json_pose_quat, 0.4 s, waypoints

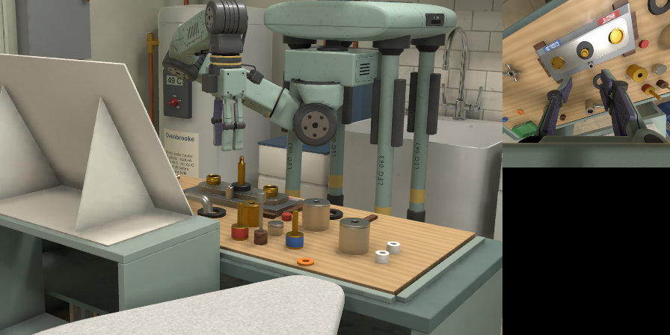R 616 17 152, 0 0 -100, 40 92 0, 48. Camera 1732 893 412, -79 -57 -22, -59 81 2
{"arm": {"position": [0.616, 0.017, 0.152], "rotation": [0.001, -0.202, -0.979, 0.000], "gripper": 0.048}}

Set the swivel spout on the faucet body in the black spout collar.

{"arm": {"position": [0.691, -0.008, 0.137], "rotation": [0.000, -0.473, -0.881, -0.001]}}
